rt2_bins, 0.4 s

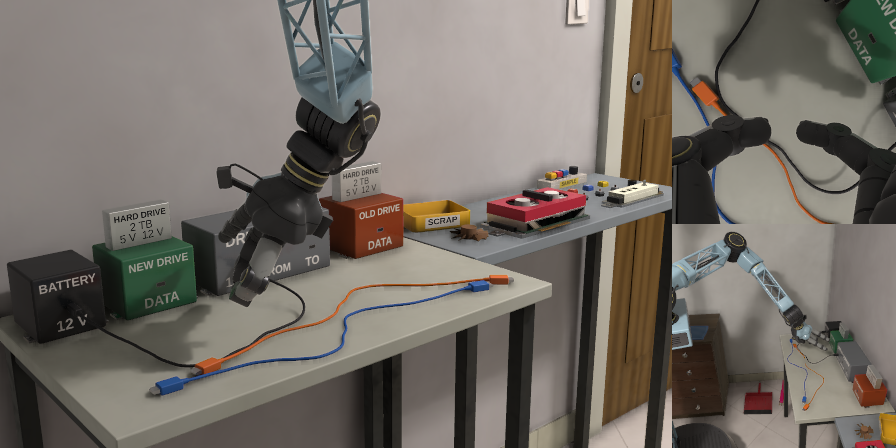R 807 96 856, 46 25 -85, 65 -75 13, 22, tips 0 -24 158, 30 125 157, 0 22 160, -30 124 157. Camera 56 865 1242, 58 -77 -27, -80 -60 -2

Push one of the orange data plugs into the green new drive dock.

0 112 156 127 128 128 186 218 128 128 128 128 128 128 128 128 128 128 128 128
